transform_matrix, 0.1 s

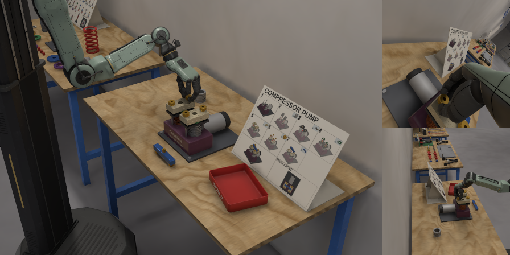R 484 274 189, 0 -1 -100, 95 -31 0, 19, tips 20 37 148, 31 76 150, 8 73 149, -14 48 76. Base. Camera 1029 -1315 1103, -27 80 -54, 95 31 -1
matrix: 0.310 0.951 -0.003 0.484 0.951 -0.310 -0.007 0.274 -0.008 -0.001 -1.000 0.189; gripper: 0.019; thumb: 0.020 0.037 0.148; index: 0.031 0.076 0.150; middle: 0.008 0.073 0.149; ring: -0.014 0.048 0.076
base: 0.000 0.000 0.000

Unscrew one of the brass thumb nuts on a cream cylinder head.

matrix: 0.005 1.000 0.002 0.484 1.000 -0.005 0.004 0.275 0.004 0.002 -1.000 0.190; gripper: 0.004; thumb: 0.021 0.054 0.143; index: 0.029 0.067 0.147; middle: 0.008 0.067 0.146; ring: -0.014 0.048 0.073
